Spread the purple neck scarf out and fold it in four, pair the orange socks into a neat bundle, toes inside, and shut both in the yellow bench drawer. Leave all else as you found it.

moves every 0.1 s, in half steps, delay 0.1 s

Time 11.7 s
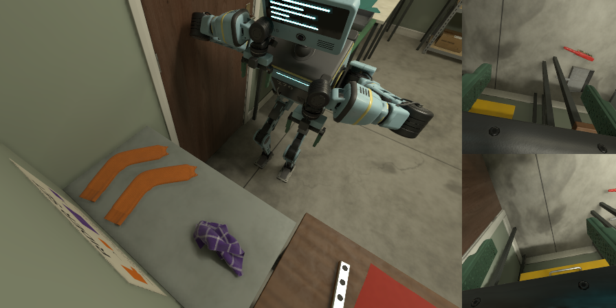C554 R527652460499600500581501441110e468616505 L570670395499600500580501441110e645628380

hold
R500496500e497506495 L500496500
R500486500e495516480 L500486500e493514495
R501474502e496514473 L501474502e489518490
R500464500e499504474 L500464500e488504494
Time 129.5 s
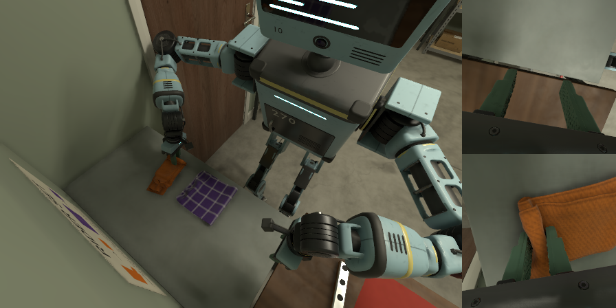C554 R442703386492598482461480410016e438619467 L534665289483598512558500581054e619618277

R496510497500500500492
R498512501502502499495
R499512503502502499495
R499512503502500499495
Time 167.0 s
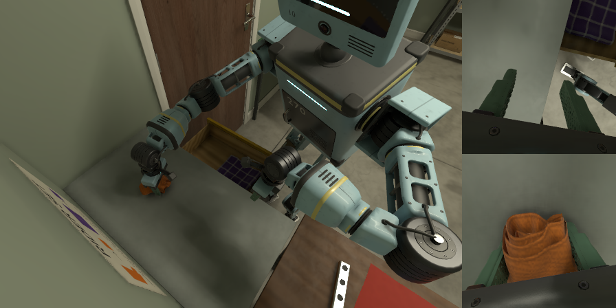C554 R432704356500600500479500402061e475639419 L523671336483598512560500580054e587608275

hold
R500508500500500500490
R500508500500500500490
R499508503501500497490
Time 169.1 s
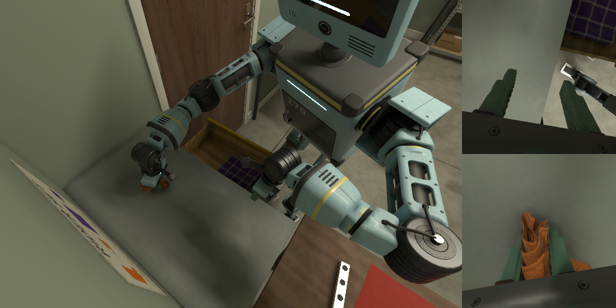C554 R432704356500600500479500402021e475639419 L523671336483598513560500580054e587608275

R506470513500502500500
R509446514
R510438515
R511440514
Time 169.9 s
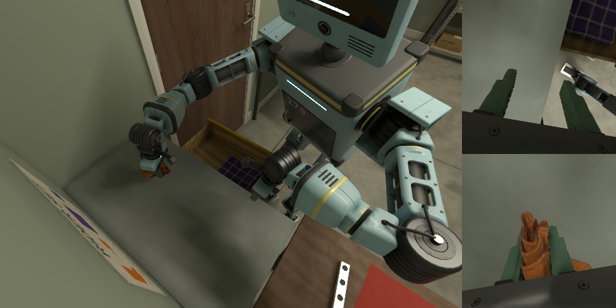C554 R435686361500600500478500402022e468634431 L523671336483598513560500580054e587608275

hold
hold
hold
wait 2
R524500531500508500500
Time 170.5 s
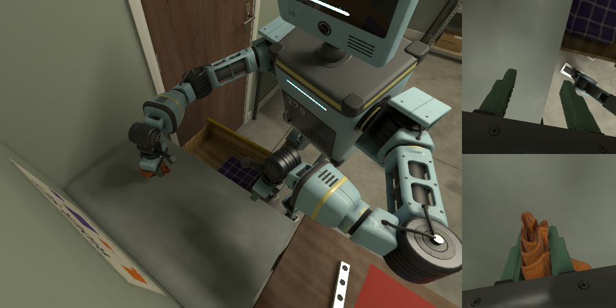C554 R435686362500600500478500402022e468634432 L523671336483598513559500580054e587608275

R548498563500518500500e486532587
R558496583500524500500
R561494586500526500500
R566496586502526499500
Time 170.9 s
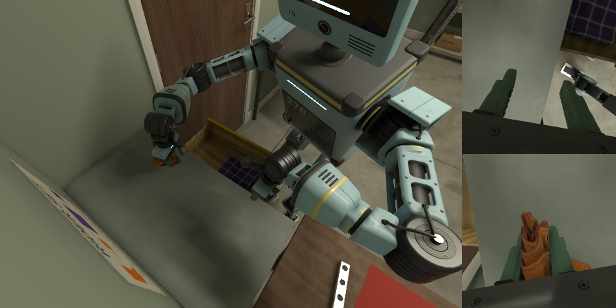C554 R445685375499600499465499406022e466639447 L523671336483598513560500580054e587608275

R566496586501526497500
R563498585501526497500
R562502583502526499500
R555518573502522499500
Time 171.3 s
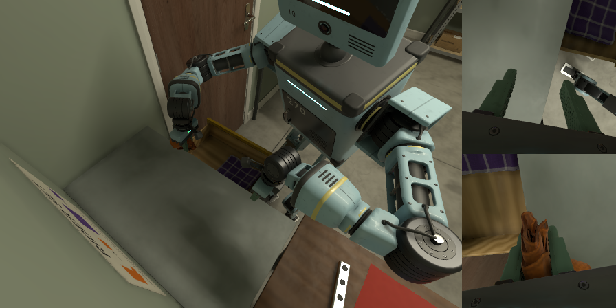C554 R460685394500600500449500414021e467642468 L523671336483598513560500580054e587608275

R545540561500516500500
R533564546
R523582533
R519590526502502499500
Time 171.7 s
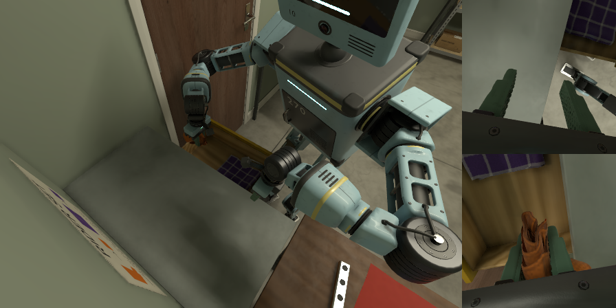C554 R469695406500600500441500419021e471645482 L523671336483598513560500580054e587608275

R518594524
R517594525
R517592525
R517578525
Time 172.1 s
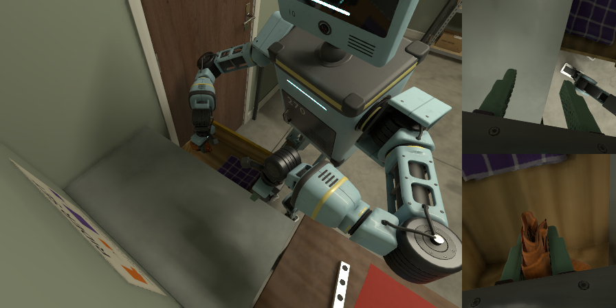C554 R473716411500600501441501419021e476651487 L523671336483598513559500580054e587608275

R517562525
R518552523
R517548521
R515546522
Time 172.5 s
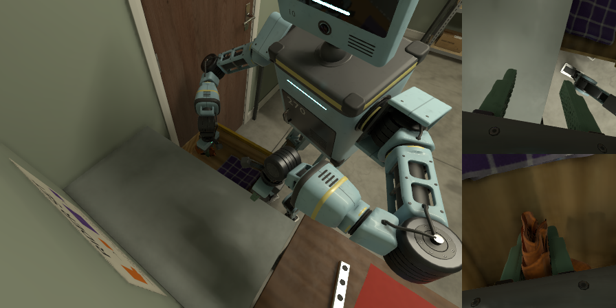C554 R476730416500600500441500419021e480655491 L523671336483598513560500580054e587608275

R515546522500500500522
R512532516
hold
hold
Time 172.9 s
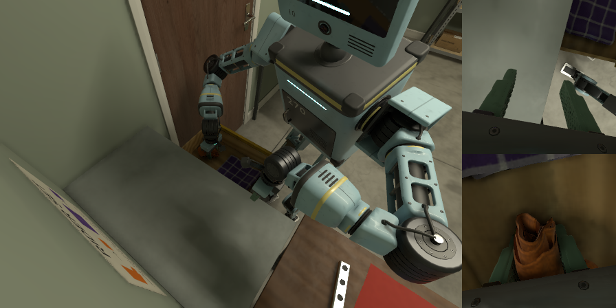C554 R479738420500600500441500419043e483657493 L523671336483598513560500580054e587608275

hold
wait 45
R500502500500500500528
hold
R500500500
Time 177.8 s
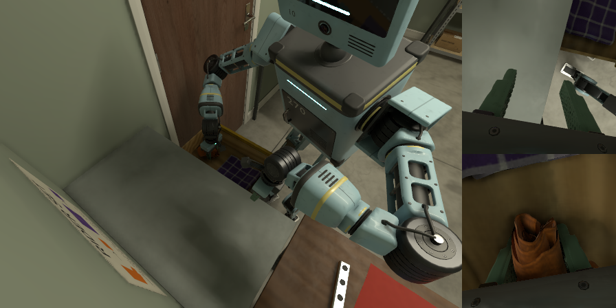C554 R479738420500600500441500419046e483657493 L523671336483598513560500580054e587608275

hold
R500500500500500500529
R500500500
hold
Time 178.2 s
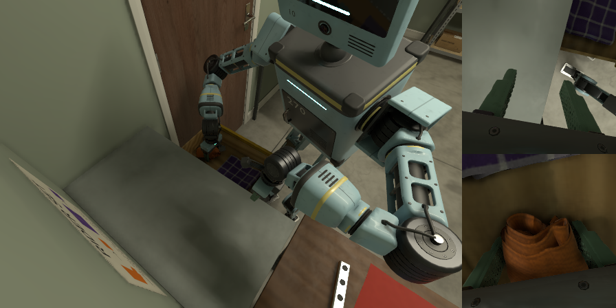C554 R479738420500600500441500419085e483657493 L523671336483598513560500580054e587608275

hold
hold
R500476500
R500442500
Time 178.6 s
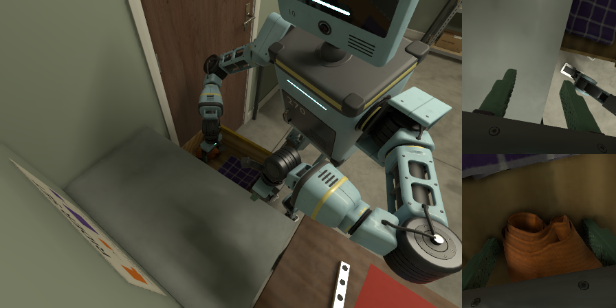C554 R479737420500600500441501419100e483657493 L523671336483598513560500580054e587608275

R500422500
R501420502
R501414502495502494500
R504406505488502484500
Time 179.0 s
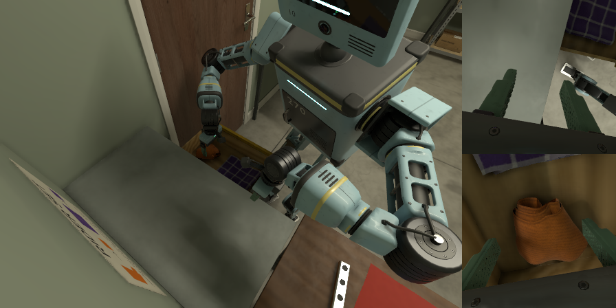C554 R479720420501600500441500419100e481652496 L523671336483598513560500580054e587608275

R506400508485500478500
R508400507484498476500
R507428505488500484500
R503470501
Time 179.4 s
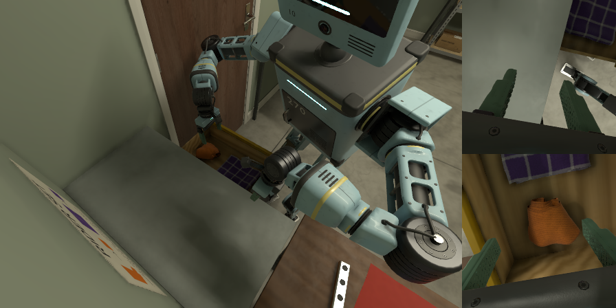C554 R480699422515598489441500420100e480640504 L523671336483598513560500580054e587608275

hold
hold
hold
hold
R532510534490498494465
